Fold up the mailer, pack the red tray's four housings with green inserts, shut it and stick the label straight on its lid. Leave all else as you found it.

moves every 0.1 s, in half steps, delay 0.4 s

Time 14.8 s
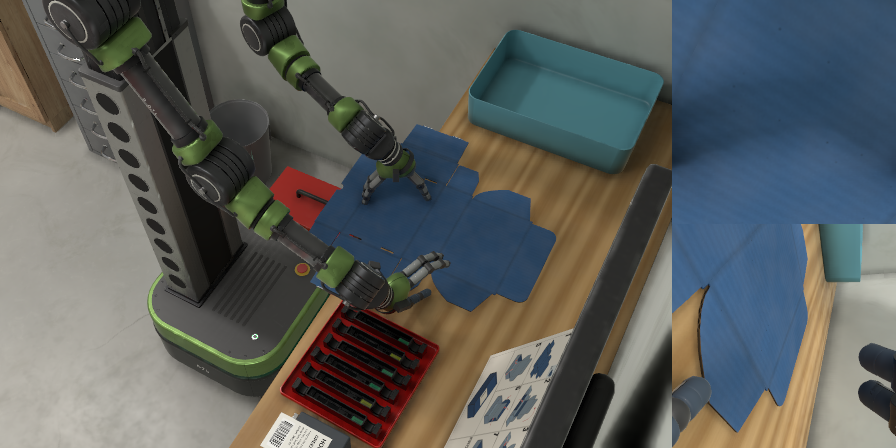C554 R536861477577534553528406519084t500449645i512550646m488550646e432784489 L518875544502600499600498497126t500576646i512426646m488426647e445798609

R523498548 L494506505497500493500
R519496540 L498506503502500504500i500501500
R514494529498498499500 L499506502506500512500
R513492534498498496500 L500506500511500520500t500498501
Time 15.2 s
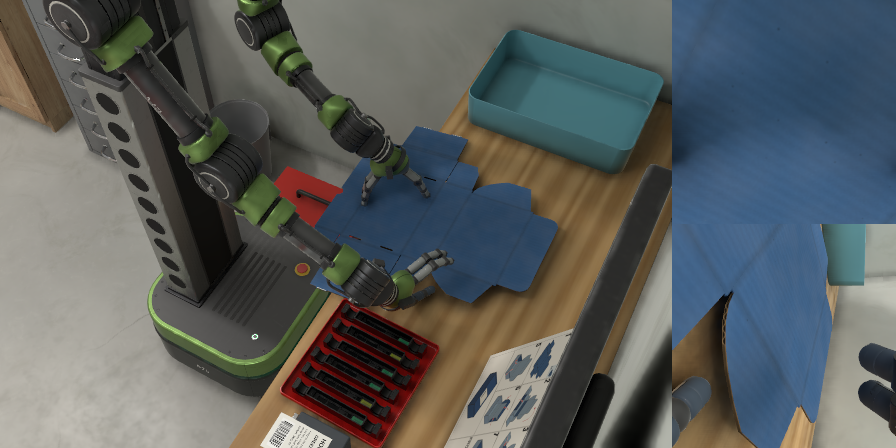C554 R538864481577534554528406519084t500449645i512550646m488550646e436782490 L517875544513599493599487498126t500575645i512425646m488426647e441798614

R516490543496496495500 L500506500513500524500i500502500
R508476545490492490500 L500508500513500524500m500501500
R493456539481486485500t500501501 L499508502509502518500
R469436537473478476500 L498508503506502512500
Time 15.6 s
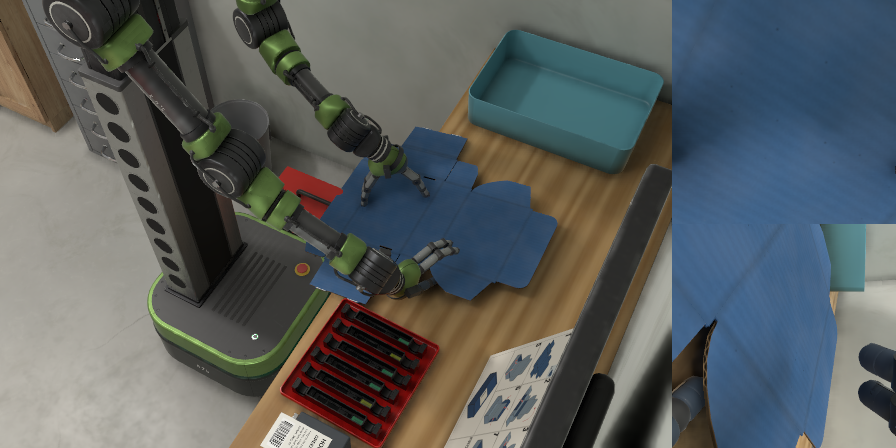C554 R541864487577534554528406520084t500449645i512550646m488550646e437781492 L517875545513599492599486498126t500574646i512425646m488425646e441798615

R446424540466474469500t500503501 Li500502501
R424426550462470464500t500505501
R408434556461468461500t500506501 L496510502501502506500
R399452559464468458500t500506501 Lm500501501
